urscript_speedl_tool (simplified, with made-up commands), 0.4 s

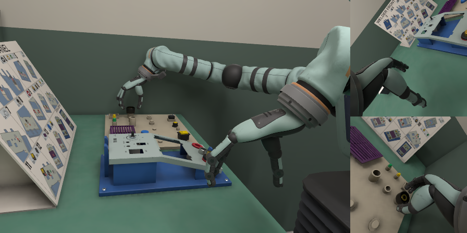R -144 248 905, 0 100 0, -97 0 -24, 42, tips 13 12 105, 20 66 105, 5 67 105. L 114 190 333, 0 100 0, 100 0 -2, 81, tips 13 10 103, 17 -88 105, 3 -88 105. Base. Camera 294, 2 29 96, 100 -7 0

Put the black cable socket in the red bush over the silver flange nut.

right: speedl(in_tool([0.000, -0.001, 0.010, 0.00, 0.00, 0.00]), a=5)
right: rq_move(122)
right: set_thumb([0.000, 0.000, 0.000])
right: set_index([0.000, 0.000, 0.000])
right: set_middle([0.000, 0.000, 0.000])
left: speedl(in_tool([0.000, 0.000, 0.000, 0.00, 0.00, 0.00]), a=5)
left: rq_move(0)
left: set_thumb([0.000, 0.000, 0.000])
left: set_index([0.000, 0.000, 0.000])
left: set_middle([0.000, 0.000, 0.000])
set_base([0.000, 0.000, 0.000])
